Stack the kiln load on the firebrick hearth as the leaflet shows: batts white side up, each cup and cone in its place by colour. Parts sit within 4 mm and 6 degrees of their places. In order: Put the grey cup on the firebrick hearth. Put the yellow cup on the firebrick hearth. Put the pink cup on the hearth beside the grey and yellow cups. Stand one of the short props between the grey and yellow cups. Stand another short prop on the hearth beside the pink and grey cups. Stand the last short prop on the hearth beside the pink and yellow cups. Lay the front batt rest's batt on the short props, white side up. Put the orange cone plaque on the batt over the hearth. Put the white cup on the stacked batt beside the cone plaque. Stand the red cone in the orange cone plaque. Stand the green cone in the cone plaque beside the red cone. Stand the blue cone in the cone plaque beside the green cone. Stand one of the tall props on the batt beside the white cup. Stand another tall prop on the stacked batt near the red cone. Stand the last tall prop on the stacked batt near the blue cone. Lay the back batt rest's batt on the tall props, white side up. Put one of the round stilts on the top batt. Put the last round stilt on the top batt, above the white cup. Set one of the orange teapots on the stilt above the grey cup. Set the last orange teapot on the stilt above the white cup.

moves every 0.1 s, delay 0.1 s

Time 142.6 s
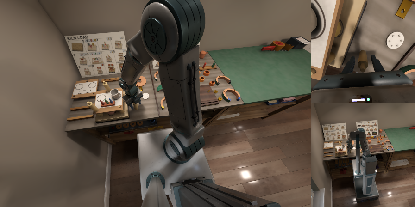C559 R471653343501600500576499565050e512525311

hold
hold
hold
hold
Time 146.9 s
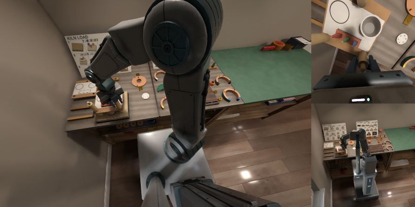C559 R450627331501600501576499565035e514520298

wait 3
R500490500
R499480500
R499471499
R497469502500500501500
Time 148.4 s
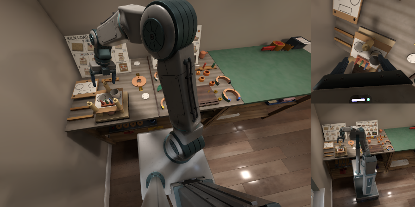C559 R429613357469592475576540552095e510529320

R460512546484507525500
R459518543485508525500
R460525538485508525500
R461532532486507524500
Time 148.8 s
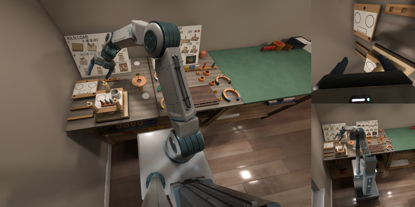C559 R411617376438567460560574531095e509548344

R464541523488506522500
R469545514490506520500
R476542506492505516500
R484534500495504511500
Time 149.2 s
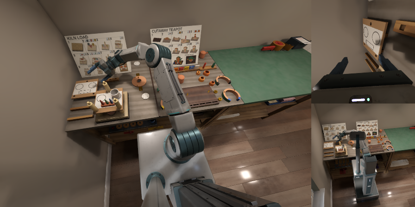C559 R396633387418536456534593512095e507577362

R490522497497502507500
R495512497
R497505499499501501500
R498502499
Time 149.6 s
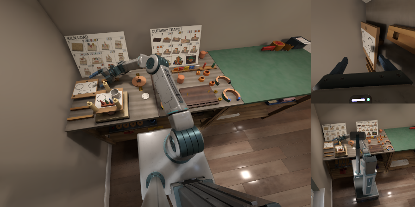C559 R392643387413524457524597506095e506590366

hold
hold
hold
R494503496
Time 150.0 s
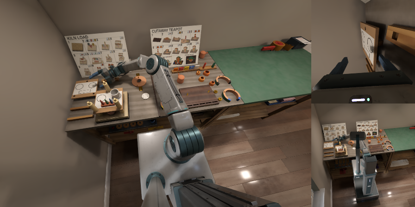C559 R391644387412524458524597505095e506590366

R487506493
R483507491
R483505492
R487504493
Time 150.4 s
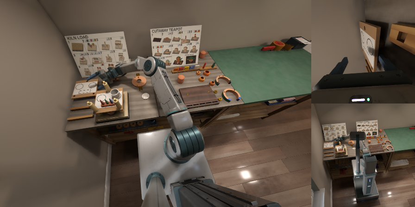C559 R387646385413524458524597506095e503592365

R491503496
R495501498
hold
hold
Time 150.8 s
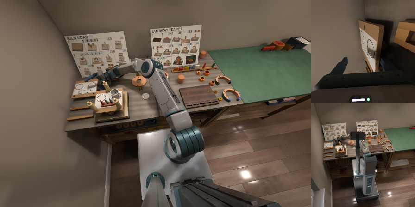C559 R382647382413524458524597506095e499594364

R501500500500500500460
R501500500500500500460
R500499500500500500460
R500498500500500500460
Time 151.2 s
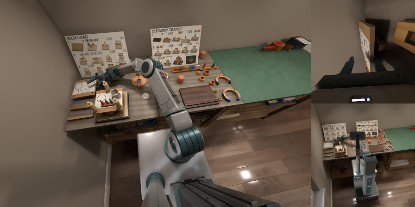C559 R382647382412524458524597505054e499594364

R500499500500500500460
R500500500500500500484
hold
hold
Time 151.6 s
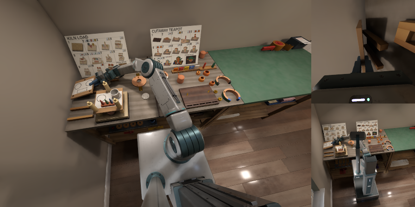C559 R382647383412523458523597505010e499595364

hold
hold
R500488499
R501475499500500500500
R505459496500500504500
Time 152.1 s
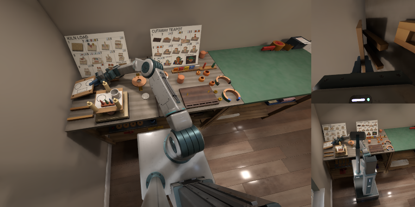C559 R382646382413524458524597505010e500593364

R510452494499500509500
R516450491498500511500
R520451489498500510500
R524454485498500509500
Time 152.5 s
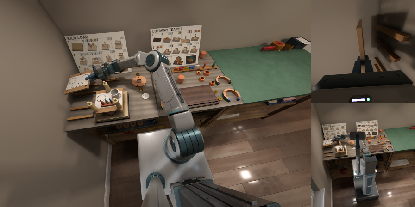C559 R386628380411517458517598504010e507583364

R527457483498499508500
R532464480499499507500
R536468479499500506500
R539475477499500505500e539475491
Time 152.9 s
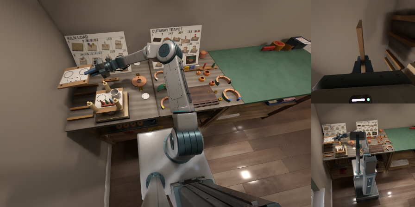C559 R397612373410508458508600503010e522571363

R541480476499499504500e538477489
R542487474499499504500
R543490474
R543494474500499503500
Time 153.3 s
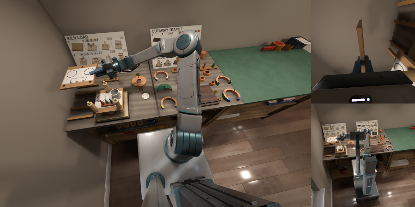C559 R414604363409504458504600501010e539560358

R543496474500499503500
R544499475
R543502475
R536507478
